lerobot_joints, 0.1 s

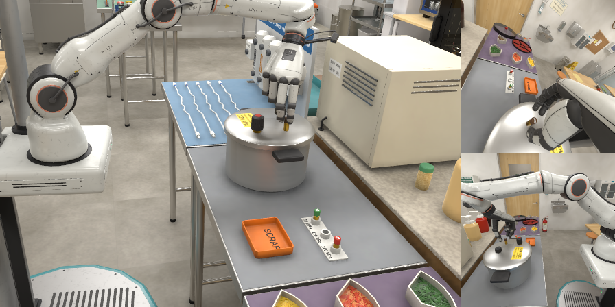R joints -11 48 51 -76 130 80, 709 13 233, 1 1 -100, -45 -89 -1, 43, tips 21 35 177, 34 99 178, 9 99 178, -14 57 93, -30 55 85. Torso joints 521. Base. Camera 333 -1186 735, 15 87 -46, 99 -15 5
{"j1.pos": -11.5, "j2.pos": 47.7, "j3.pos": 51.1, "j4.pos": -76.1, "j5.pos": 130.4, "j6.pos": 79.9, "grip.pos": 31, "thumb_x.pos": 21.3, "thumb_y.pos": 34.8, "thumb_z.pos": 177.0, "index_x.pos": 33.8, "index_y.pos": 98.7, "index_z.pos": 178.3, "middle_x.pos": 8.8, "middle_y.pos": 98.6, "middle_z.pos": 178.1, "ring_x.pos": -14.0, "ring_y.pos": 57.2, "ring_z.pos": 93.4, "little_x.pos": -30.1, "little_y.pos": 55.1, "little_z.pos": 84.7, "t1.pos": 521.3, "forward.pos": 0.0, "left.pos": 0.0, "turn_left.pos": 0.0}

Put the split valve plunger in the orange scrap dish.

{"j1.pos": -11.4, "j2.pos": 47.6, "j3.pos": 52.6, "j4.pos": -74.5, "j5.pos": 128.1, "j6.pos": 82.0, "grip.pos": 24, "thumb_x.pos": 21.3, "thumb_y.pos": 39.8, "thumb_z.pos": 177.0, "index_x.pos": 33.8, "index_y.pos": 92.7, "index_z.pos": 178.3, "middle_x.pos": 8.8, "middle_y.pos": 93.6, "middle_z.pos": 178.1, "ring_x.pos": -14.1, "ring_y.pos": 57.1, "ring_z.pos": 93.5, "little_x.pos": -30.1, "little_y.pos": 55.5, "little_z.pos": 84.6, "t1.pos": 521.3, "forward.pos": 0.0, "left.pos": 0.0, "turn_left.pos": 0.0}
